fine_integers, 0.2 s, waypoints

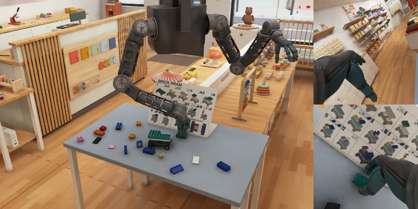R 274 -78 31, -3 -2 -100, -73 68 1, 47, tips 15 15 124, 24 78 125, 6 78 126, -10 41 66. L 449 437 466, 34 -1 -94, -94 0 -34, 96, tips 15 12 123, 21 -106 124, 4 -106 125, -13 -107 122. Base. Camera 1733 -706 959, -86 28 -42, 32 95 -2
27415,-7766,3070,12434,-28472,143,4730,1513,1546,12405,2367,7791,12539,593,7761,12559,-1001,4056,6575,44896,43699,46636,-20334,20368,-3689,9600,1505,1198,12309,2110,-10566,12423,398,-10619,12530,-1255,-10690,12154,0,0,0

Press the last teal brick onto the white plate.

27474,-7767,2130,12413,-28409,123,4771,1531,1556,12407,2407,7789,12541,593,7754,12563,-1000,4023,6555,44822,43700,46696,-20333,20369,-3689,9600,1503,1198,12309,2112,-10566,12424,398,-10619,12530,-1257,-10691,12154,-30,42,-2
